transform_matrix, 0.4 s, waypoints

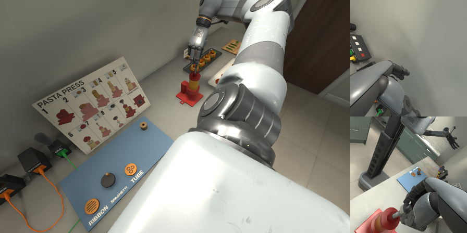R 348 -630 269, 1 0 -100, -10 100 0, 19, tips 17 28 123, 25 64 125, 6 61 125, -14 43 56. L 475 281 495, 50 -87 4, -82 -45 36, 96, tips 17 13 122, 29 -106 123, 6 -107 125, -18 -107 121. Base. Head -56 55. Camera 90 -59 681, 32 -47 -82, -83 -56 0
right matrix: -0.995 -0.097 0.014 0.348 -0.097 0.995 0.004 -0.630 -0.014 0.002 -1.000 0.269; gripper: 0.019; thumb: 0.017 0.028 0.123; index: 0.025 0.064 0.125; middle: 0.006 0.061 0.125; ring: -0.014 0.043 0.056
left matrix: 0.295 -0.817 0.496 0.475 0.209 -0.451 -0.868 0.281 0.932 0.360 0.038 0.495; gripper: 0.096; thumb: 0.017 0.013 0.122; index: 0.029 -0.106 0.123; middle: 0.006 -0.107 0.125; ring: -0.018 -0.107 0.121
base: 0.000 0.000 0.000
head: -0.978 0.964

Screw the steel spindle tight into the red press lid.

right matrix: -0.956 0.295 0.011 0.347 0.295 0.956 0.005 -0.631 -0.009 0.008 -1.000 0.269; gripper: 0.004; thumb: 0.019 0.042 0.119; index: 0.024 0.056 0.123; middle: 0.006 0.053 0.122; ring: -0.013 0.042 0.057
left matrix: 0.295 -0.817 0.495 0.475 0.209 -0.451 -0.868 0.281 0.932 0.360 0.038 0.495
head: -0.976 0.963
